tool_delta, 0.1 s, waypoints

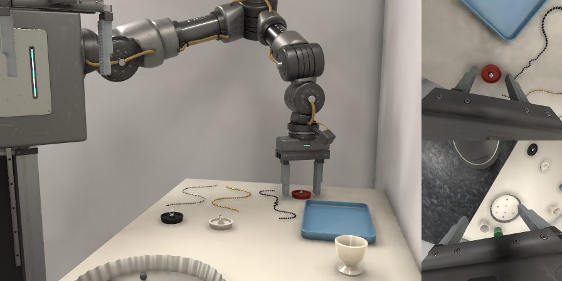R -200 1 606, 0 100 0, 86 0 51, 110. L 204 280 985, 0 100 0, -98 0 -18, 63. Camera 298, 0 17 99, 100 1 0

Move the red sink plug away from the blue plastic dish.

R500500500 L500500501500500499500
